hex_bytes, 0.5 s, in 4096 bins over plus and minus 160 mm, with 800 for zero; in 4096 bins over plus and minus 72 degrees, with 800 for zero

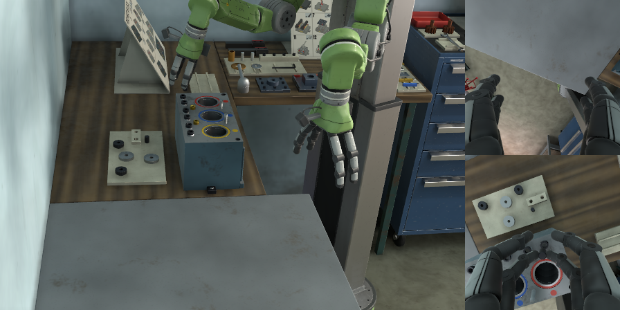R -105 808 1772, -26 97 3, 17 1 99, 26, tips 18 -21 147, 18 21 146, -18 13 147, -18 -13 147. L 240 726 1215, 0 100 0, -52 0 85, 126, tips 18 74 147, 18 -74 147, -18 -74 147, -18 74 147. Base. Camera 1017, 3 51 86, 100 -6 0

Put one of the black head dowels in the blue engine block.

3B3AB77D9800800800CAA8008008008008008008008008008008008007FC7FC800800800800000800800800800800800800800800800800800800800800
